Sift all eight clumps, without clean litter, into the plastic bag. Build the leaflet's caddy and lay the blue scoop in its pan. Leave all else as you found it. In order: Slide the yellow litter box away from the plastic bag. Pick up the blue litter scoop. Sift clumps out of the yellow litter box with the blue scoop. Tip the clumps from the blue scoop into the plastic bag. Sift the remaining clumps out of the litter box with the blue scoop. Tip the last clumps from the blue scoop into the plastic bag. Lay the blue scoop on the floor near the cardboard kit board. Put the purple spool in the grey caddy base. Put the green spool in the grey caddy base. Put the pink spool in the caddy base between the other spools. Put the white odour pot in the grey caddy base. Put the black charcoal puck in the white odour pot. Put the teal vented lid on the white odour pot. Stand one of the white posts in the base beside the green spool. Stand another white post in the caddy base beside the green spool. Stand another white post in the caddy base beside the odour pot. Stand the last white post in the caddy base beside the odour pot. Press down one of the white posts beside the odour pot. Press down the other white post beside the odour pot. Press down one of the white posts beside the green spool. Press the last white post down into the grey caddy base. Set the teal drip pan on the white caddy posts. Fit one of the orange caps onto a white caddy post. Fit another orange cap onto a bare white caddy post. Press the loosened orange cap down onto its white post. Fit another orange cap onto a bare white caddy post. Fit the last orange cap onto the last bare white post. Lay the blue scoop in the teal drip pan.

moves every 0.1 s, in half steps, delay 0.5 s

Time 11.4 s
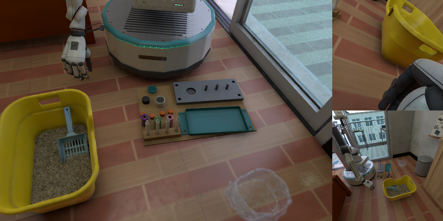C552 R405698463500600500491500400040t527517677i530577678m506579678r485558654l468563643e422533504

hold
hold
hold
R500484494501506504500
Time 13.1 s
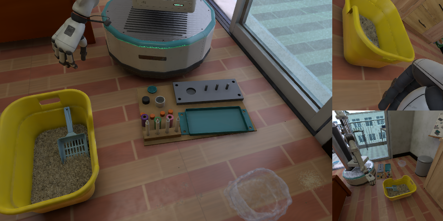C552 R402666449478597512452500412040t527517677i530577678m506579678r485558654l468563643e452504495

R480496412500524511500
R480498413500524511500
R480498412502524510500
R482498411503526507500
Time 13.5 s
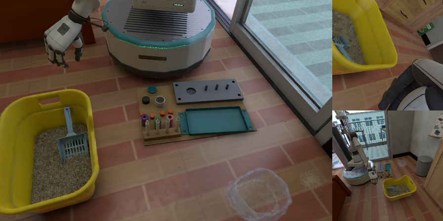C552 R399659437475596516438496422040t527517677i530577678m506579678r485558654l468563643e458502491

R480498412503526507500
R479498410503528503500
R478498412503528501500
R479498420501528497500
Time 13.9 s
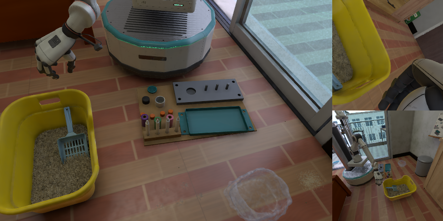C552 R395658419472594520425492435040t527517677i530577678m506579678r485558654l468563643e462510480

R482500428501524491500
R483498438498520490500
R485498450496516491500
R489498466498512494500
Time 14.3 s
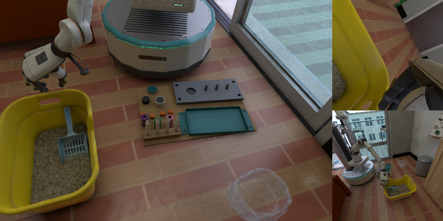C552 R390658400476593529413492452040t527517677i530577678m506579678r485558654l468563643e464523468

hold
R499496496
hold
hold
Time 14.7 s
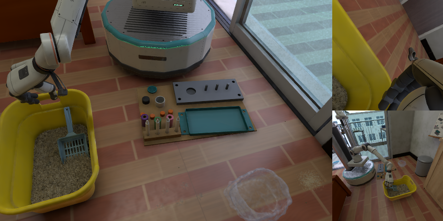C552 R387658385487593533405499468040t527517677i530577678m506579678r485558654l468563643e462540459

hold
hold
hold
hold
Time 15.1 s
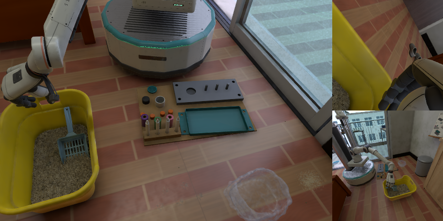C552 R386658382490594534404500472040t527517677i530577678m506579678r485558654l468563643e461547458

R500518506
R502540510
R502566516
R500576517
R498576524
R497562527
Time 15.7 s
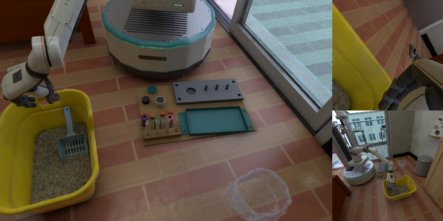C552 R386658382490594533404500471040t527517677i530577678m506579678r485558654l468563643e461547458

R494536530
R492514531
R489498534
R488502547l499503502
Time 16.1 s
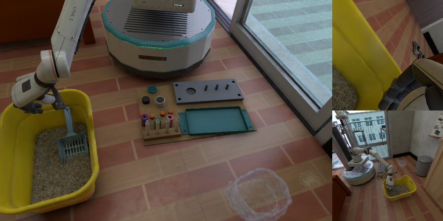C552 R386675386490594534404500471040t527517677i530577678m506579678r485558654l468563643e460555457

R483504562l499505504
R481502569l499507505
R479504574r499502502l499508505
R479504574l498509505
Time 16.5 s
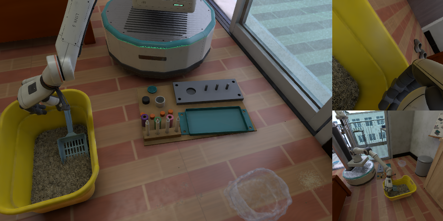C552 R385680391490594533404500471040t527517677i530577678m506579678r485557654l469562642e458555457

R479506574l497510506
R479506576r500500499l497509505
R481506575r501498498l497508505
R481506575r502495496l497506504
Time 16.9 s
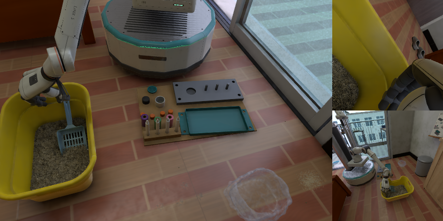C552 R382680403489594534404499471040t527517677i530577678m506579678r485557654l469562643e456547460

R481506573r502496497l497504503
R479508576r501497498l498503503
R479508576l499502502
R481506575r500501501l501501502
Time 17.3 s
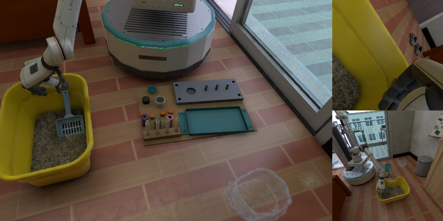C552 R377679417489593534404499471040t527517677i530577678m506579678r484559655l467565644e452540465

R481508575r499503503l500501501
R481508573r499505504l500502502
R481508575r500503502l498504503
R481506573r500503502l499506503
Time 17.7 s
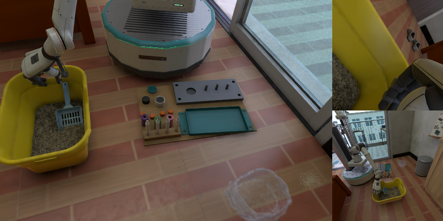C552 R373679431489593534404500471040t527517677i530577678m506579678r486555653l468564644e448534470

R483506564r500503501l498508504
R487508552r499504502l495508504
R495508532l495507504
R498508518r500501501
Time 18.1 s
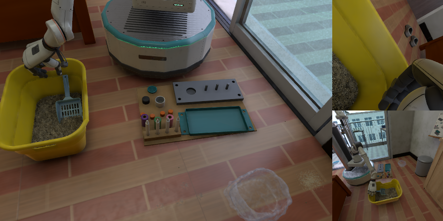C552 R369679445489593535404500471040t527517677i530577678m506579678r485556654l469562643e443530476

Rr500497499l497503504
Rr501495498l499500502
Rr501493497l501498501
Rr502494497l504497500
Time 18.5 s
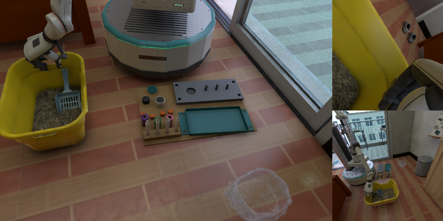C552 R366679456489593535404500471040t527517677i530577678m506579678r485559655l469565643e440527482

Rr500499499l503497500
Rr499503501l502499500
Rr499504502l501502500
Rr500503502l500505501
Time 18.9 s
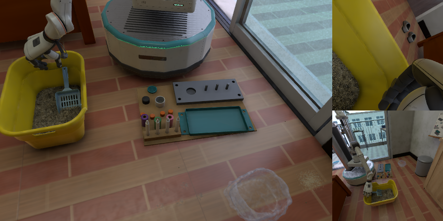C552 R365679457489593535404500471040t527517677i530577678m506579678r486555653l467564644e439527483

Rr500502501l499506501
Rl497507502
Rl497508504
R498502501497500499500l496508505
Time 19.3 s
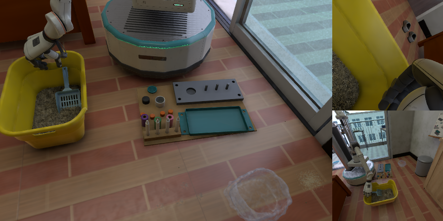C552 R365680457490593535404500471040t527517677i530577678m506579678r485555653l469560643e439527483

Rl498504504
Rr500501500l500501503
Rl502498501
R500504504l503497501
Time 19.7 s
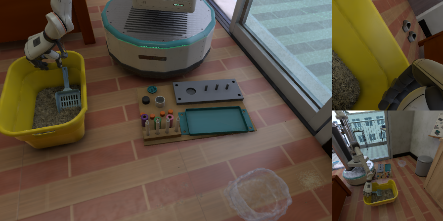C552 R366680457490593534404500471041t527517677i530577678m506579678r485557654l467564642e439527483

hold
Rr500499500l502500502
Rl500503503
Rl499507503
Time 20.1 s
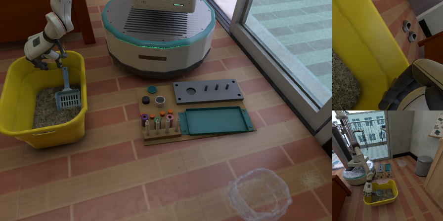C552 R365680457490593534404500471040t527517677i530577678m506579678r485557654l468563643e439527483

Rl497507503
Rl498506501
Rr501499499l497507502
Rl496508503
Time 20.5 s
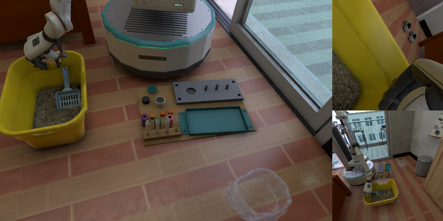C552 R365680457490593534404501471040t527517677i530577678m506579678r485557654l470560643e439527483

R500502504l497508505
Rl500504504
Rl502500502
Rl503497501
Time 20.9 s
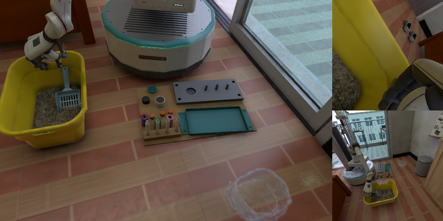C552 R366680457490593534404501471040t527517677i530577678m506579678r485557654l468562642e439527483

Rr500501501l504496500
hold
Rl502500502
Rl499505503
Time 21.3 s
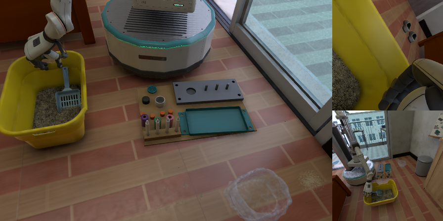C552 R366680457490593534404500471040t527517677i530577678m506579678r485556653l467564643e439527483

Rl497508504
Rl497507502
Rl496507502
Rl496507503
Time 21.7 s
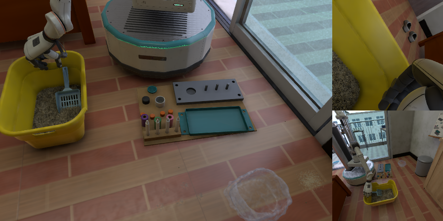C552 R365680457490593534404501471040t527517677i530577678m506579678r485557654l470559642e439527483

Rl496509505
Rl498507505
Rl499504504
Rl501501502
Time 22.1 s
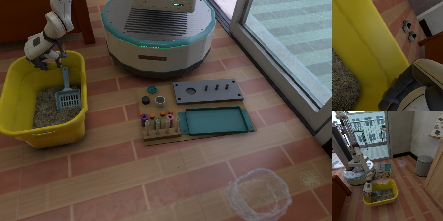C552 R366680457490593534404501471040t527517677i530577678m506579678r485557654l469562642e439527483

Rl502499502
Rl502498501
hold
Rl500501502
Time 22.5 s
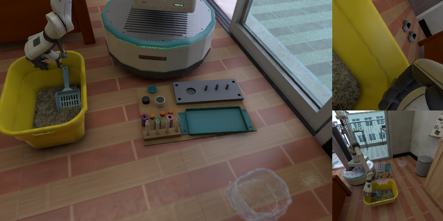C552 R366680457490593534404500472040t527517677i530577678m506579678r485557654l468565643e439527483

Rl499504503
R507502495l497506503
R516498481l496507503
R529498463498502501500l497507502
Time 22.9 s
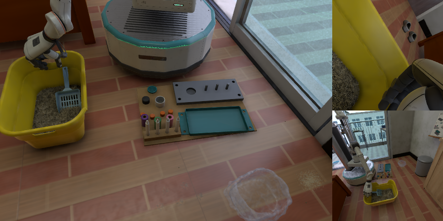C552 R365680457490593534404500471040t527517677i530577678m506579678r485557654l469561643e439527483

R543500450501504502500l500502500
R554506444503504503500l503497498
R556516445505504502500
R548518456504504500500l502496498
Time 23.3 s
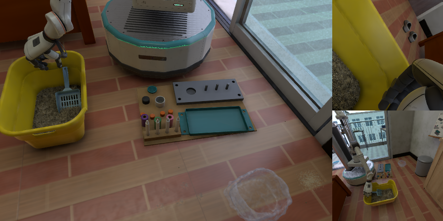C552 R366680456490593534404501471040t527517677i530577678m506579678r485557654l467564644e439527483

R536514470504504500500l501498499
R520506484
R508502493
hold
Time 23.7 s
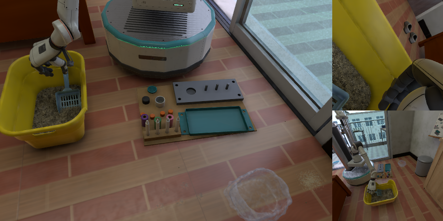C552 R376681446490593536404500474040t527517677i530577678m506579678r485557654l467566645e445528476

hold
hold
hold
hold
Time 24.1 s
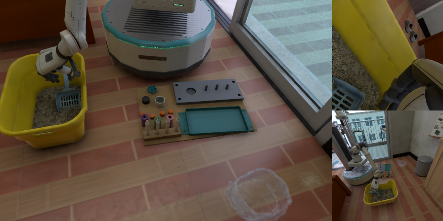C552 R383684440490592538403500476040t527517677i530577678m506579678r485557654l468564643e450533470

hold
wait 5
R498512507496500500500
R495528515493500498500
R495542521492500496500
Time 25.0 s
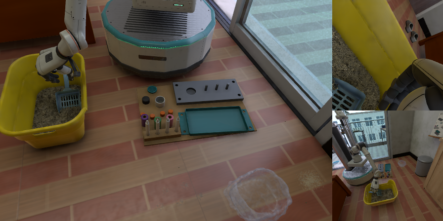C552 R383684440491592538403500476041t527517677i530577678m506579678r485557654l468564643e450533470

R494544519
R496542518
R499536513498500501500
R504526511
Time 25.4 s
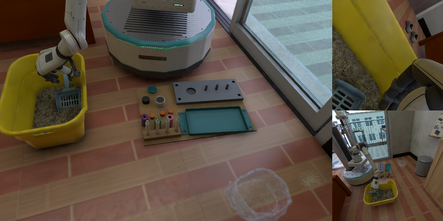C552 R382685440491592537403500476041t527517677i530577678m506579678r485557654l468564643e449533470

R510514509
hold
R503500501
hold
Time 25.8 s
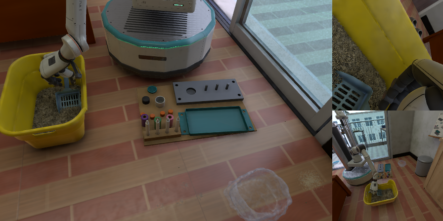C552 R381696445492594534403501476041t527517677i530577678m506579678r485557654l468564643e445540470

hold
Rr500501501
Rr500502501
Rr500502502
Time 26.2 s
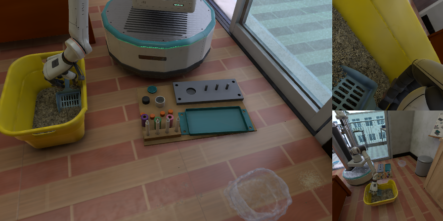C552 R383698446492594534403501476041t527517677i530577678m506579678r485557654l468564643e445541470

hold
hold
R501500502
hold
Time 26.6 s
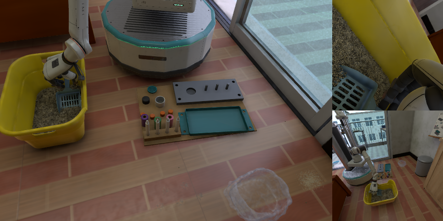C552 R382698446492594534403501476041t527517677i530577678m506579678r485557654l468564643e445542469

hold
Rr500501501
hold
Rr500500501
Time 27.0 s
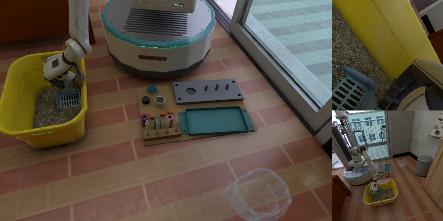C552 R383698446492594534403501476041t527517677i530577678m506579678r485557654l468564643e445542469

Rt502517500
Rt500513503
Rt501522500r500501501
Rt501523498r500502501
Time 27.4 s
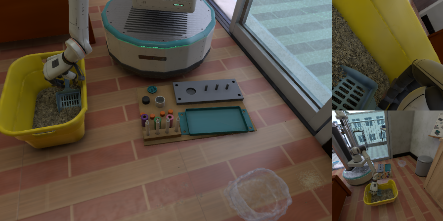C552 R383698446492594534403501476041t527517677i530577678m506579678r485557654l468564643e445542469

Rt503528495
Rt501529493r500503501
Rt499530491i500497500
Rt496531490i500491498m500498499r500502502
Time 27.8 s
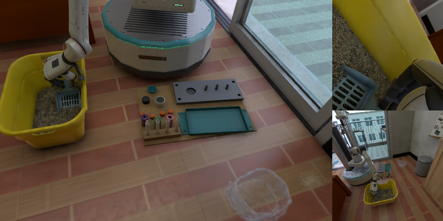C552 R383698446492594534403501476028t528529678i530577678m506579678r485557654l468564643e445542469

Rt495530490i500490498m500495498r500501503
Ri499487496m501491496r500499503
Ri499486496m501488494r500498502
hold
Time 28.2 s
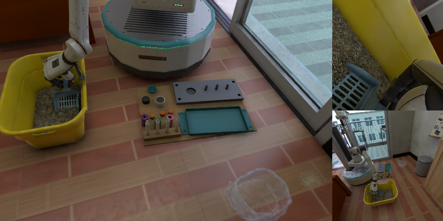C552 R383698446492594534403501476016t529545677i530583679m506581679r485558653l468564643e445542469

hold
hold
hold
hold
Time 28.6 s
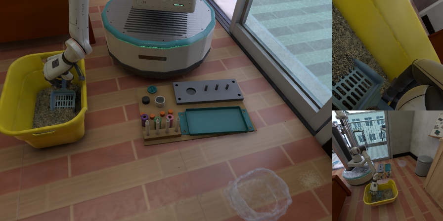C552 R383698446492593535403501476013t528551676i531586681m505583679r485557653l468564643e445542469

hold
hold
hold
R500486500
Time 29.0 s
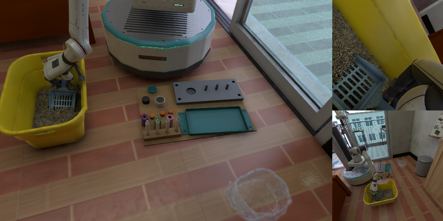C552 R383698446492593535403501476010t527552676i531585681m506580678r486553652l468563643e445542469

R500468500500500500500
R499448498508500504500
R499434498517500504500
R501432497521500505500m500502502r499503500
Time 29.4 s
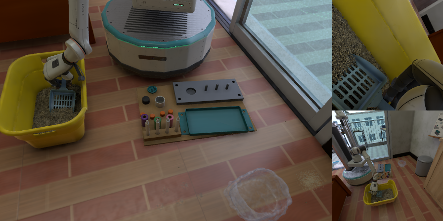C552 R383698446492593535403501476010t527552676i531585681m506580678r486553652l468563643e445542469

R500434496521500505500m499503503r499505500
R502444495518500504500m499504503r499506500
R501462497513500501500t502519492m499501501
R499480498m500497498r500501500
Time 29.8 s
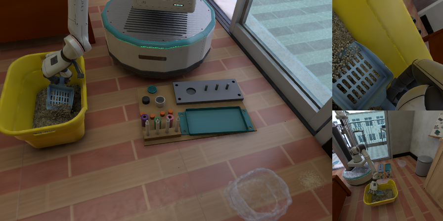C552 R383692446491592537403500476003t525557675i531583680m506578677r486555654l468563643e446537470

R500492500504500499500m501493496r501497500
hold
Rr500497501
Rr500499503
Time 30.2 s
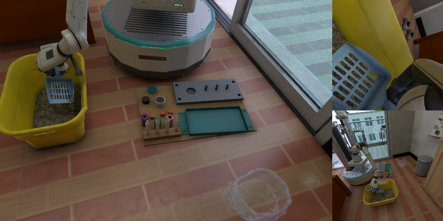C552 R383678446488585551403500476003t521558674i531583680m505583681r485560654l468563643e452531469

Rr500501504
Rm500497499r500501503
Rr500502501
Rr500504499
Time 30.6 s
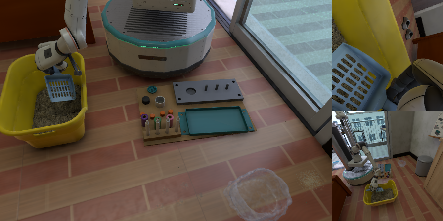C552 R383676446488584553403502476003t522559674i531583680m506582679r485557653l468563643e452531469

hold
hold
hold
hold
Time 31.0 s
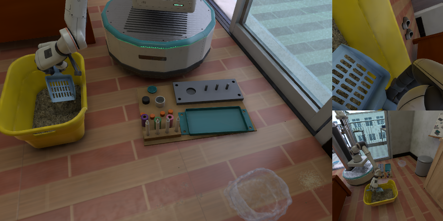C552 R383676446488584553403502476002t522559674i531583680m506581679r485556656l468563643e452531469

hold
hold
hold
hold
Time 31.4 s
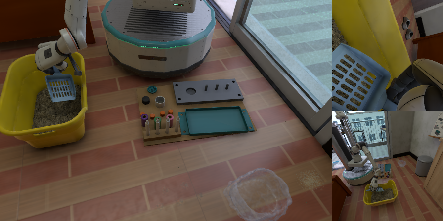C552 R383676446488584553403502476002t522559674i531583680m506582679r485557653l469563643e452531469

hold
hold
hold
hold
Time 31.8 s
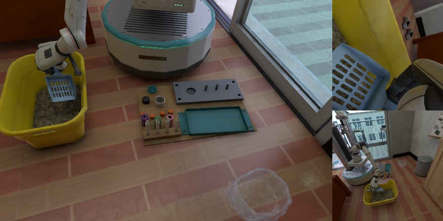C552 R383676446488584553403502476002t522559674i531583680m506582679r485557653l469563643e452531469

hold
hold
hold
hold
hold
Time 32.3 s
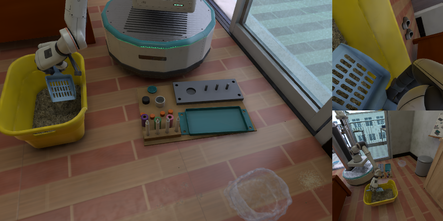C552 R383676446488584553403502476002t522559674i531583680m506582679r485557653l469563643e452531469

hold
hold
hold
hold
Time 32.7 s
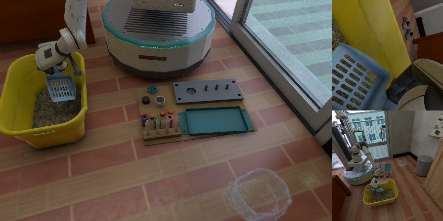C552 R383676446488584553403502476002t522559674i531583680m506582679r485557653l469563643e452531469

hold
hold
hold
hold
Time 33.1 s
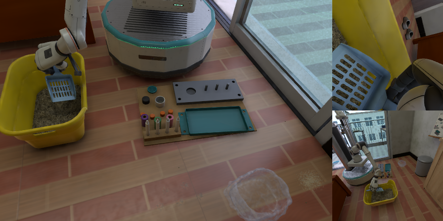C552 R383676446488584553403502476002t522559674i531583680m506582679r485557653l469563643e452531469

hold
hold
hold
hold
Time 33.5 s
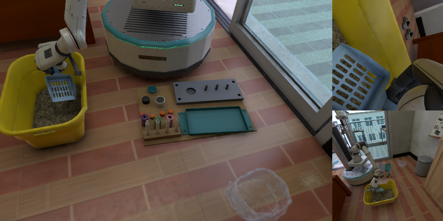C552 R383676446488584553403502476002t522559674i531583680m506582679r485557653l469563643e452531469

hold
hold
hold
hold
hold
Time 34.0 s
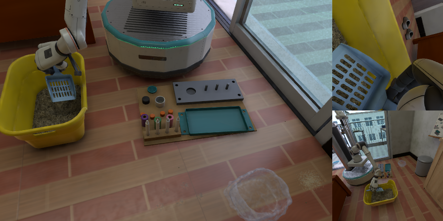C552 R383676446488584553403502476002t522559674i531583680m506582679r485557653l469563643e452531469

hold
hold
hold
hold
